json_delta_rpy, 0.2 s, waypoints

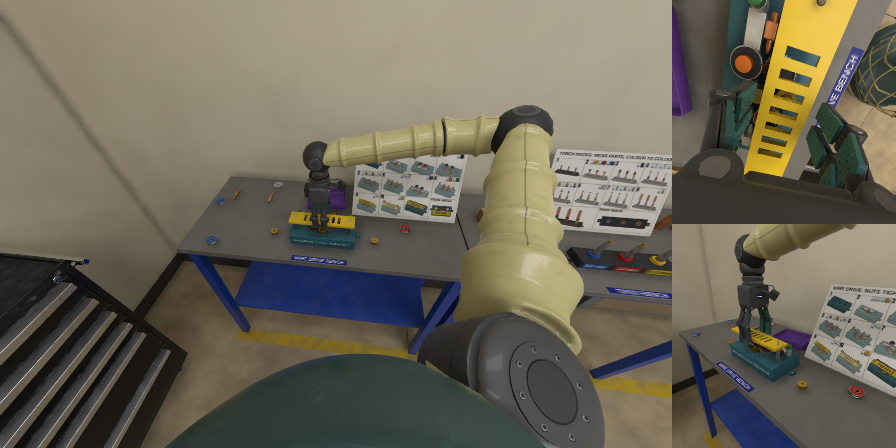R 650 -360 121, -1 0 -100, -74 67 0, 70. Base. Head -35 45. Camera 117 -48 701, 58 -40 -71, -57 -82 0

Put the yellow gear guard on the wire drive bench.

{"arm": {"position": {"x": 0.8, "y": -0.4, "z": -2.3}, "rotation": {"roll": 0.0, "pitch": -0.1, "yaw": 0.0}}, "head": {"pan": 0.3, "tilt": 0.0}}
